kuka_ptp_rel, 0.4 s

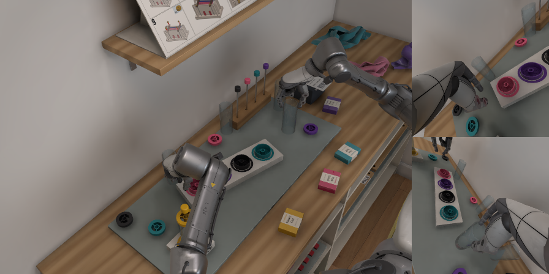R joints 45 58 -12 123 72 -95 25, 606 -283 182, 0 0 -100, 87 50 0, 28, tips 13 19 134, 17 79 136, 7 47 71, -11 45 62. L joints 68 58 -55 112 60 -75 52, 699 182 136, 0 0 -100, -96 28 0, 9, tips 16 -33 134, 17 -68 136, 7 -47 81, -11 -44 71. Torso joints 646. Base. Camera 92 701 1084, 50 -52 -69, -76 -64 -6

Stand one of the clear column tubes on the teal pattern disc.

R: PTP_REL {A1 2.83, A2 -1.78, A3 -2.48, A4 0.28, A5 -1.16, A6 -1.01, A7 2.64}
R: GRIP(13.6)
R: SET_middle({middle_x 0.0, middle_y 0.5, middle_z -0.9})
R: SET_ring({ring_x 0.0, ring_y 0.5, ring_z -1.0})
L: GRIP(8.7)
